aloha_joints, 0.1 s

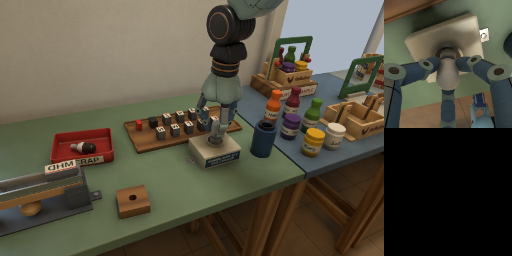R joints -33 40 94 -6 40 156, 439 295 84, 0 0 -100, -48 -88 0, 21, tips 0 -19 146, 16 10 146, -16 9 146. Torso joints 282. Base. Camera -115 437 453, 83 -12 -55, -10 -99 6
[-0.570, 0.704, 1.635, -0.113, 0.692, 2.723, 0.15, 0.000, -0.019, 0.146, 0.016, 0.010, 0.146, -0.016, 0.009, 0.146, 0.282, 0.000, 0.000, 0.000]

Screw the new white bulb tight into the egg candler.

[-0.570, 0.705, 1.635, -0.114, 0.688, 2.922, 0.16, 0.000, -0.021, 0.146, 0.018, 0.011, 0.146, -0.017, 0.011, 0.146, 0.282, 0.000, 0.000, 0.000]
